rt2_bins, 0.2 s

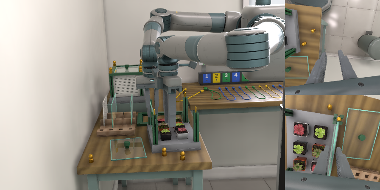R 516 129 138, 0 0 -100, 98 21 0, 20. L 422 388 194, 0 -1 -100, -38 93 -1, 33. Base. Camera 334 1522 586, 15 -96 -25, -99 -14 -5

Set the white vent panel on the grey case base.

0 128 128 134 128 128 128 215 128 128 128 128 128 128 190 128 128 128
